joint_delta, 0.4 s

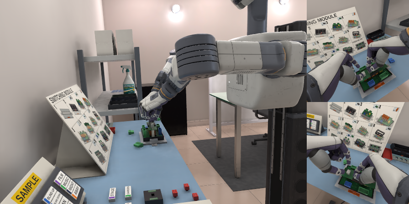R joints 104 62 -121 129 -129 37 -83, 470 -136 91, -8 50 -86, 100 2 -8, 0, tips 15 38 124, 19 49 125, 6 44 71, -10 41 63, -22 39 57. L joints 94 21 -105 119 39 -62 117, 470 -91 111, 0 -42 -91, -99 12 -6, 10, tips 16 -29 124, 15 -65 125, 6 -43 74, -10 -40 66, -21 -39 60. Torso joints 634. Base. Camera 560 860 351, -11 -98 -18, -99 12 -6

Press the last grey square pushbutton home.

R478495500493472496516500t499507498i499497499m500500496r500501497l500501498 L458474500470493487537499t501501500i500500500m500500500r500500500l500500500
